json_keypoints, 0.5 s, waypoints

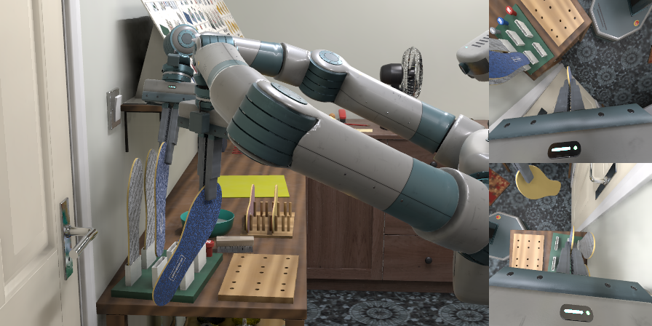R 738 65 1104, 0 39 -92, 99 14 6, 4. L 576 219 1082, 8 -2 -100, -94 32 -9, 3. Base. Camera 54 1469 1446, 33 -92 -22, -94 -34 -1
{"right": {"points": [738.0, 17.1, 1214.7, 726.7, 62.9, 1103.7, 750.0, 66.1, 1105.2]}, "left": {"points": [566.2, 220.7, 1201.5, 565.3, 222.3, 1081.0, 587.2, 214.8, 1083.0]}, "base": [0.0, 0.0, 0.000]}

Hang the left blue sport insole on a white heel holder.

{"right": {"points": [740.6, 22.0, 1206.3, 729.9, 64.3, 1094.1, 749.7, 66.9, 1094.9]}, "left": {"points": [566.3, 220.7, 1201.5, 566.8, 222.0, 1081.1, 585.9, 215.5, 1082.8]}, "base": [0.0, 0.2, 0.001]}
